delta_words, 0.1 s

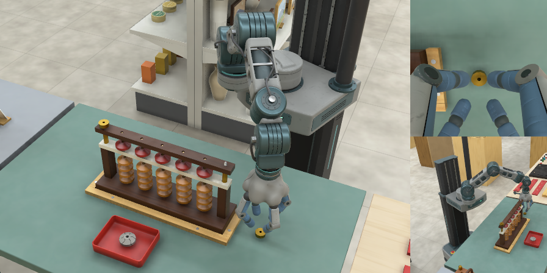R 157 980 897, 0 100 0, 35 0 -94, 40, tips 0 -29 157, 29 0 157, 0 30 157, -29 0 157. Base. Camera 1044, 1 62 78, 100 -1 0

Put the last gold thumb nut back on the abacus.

R down 6 tipaway 0 open 1i501500500m500500500r500500500 B500500500
